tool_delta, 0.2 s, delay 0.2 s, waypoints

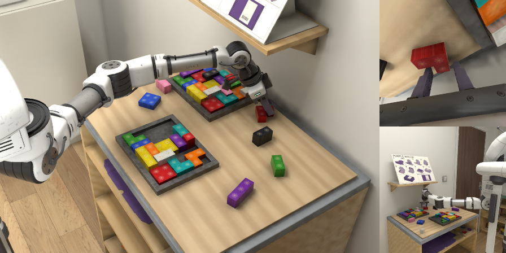R 252 908 1149, 50 87 3, -5 0 100, 41. Base. Camera 953, 0 65 76, 100 0 0

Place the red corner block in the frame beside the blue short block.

R502500503500500499474 B500500500
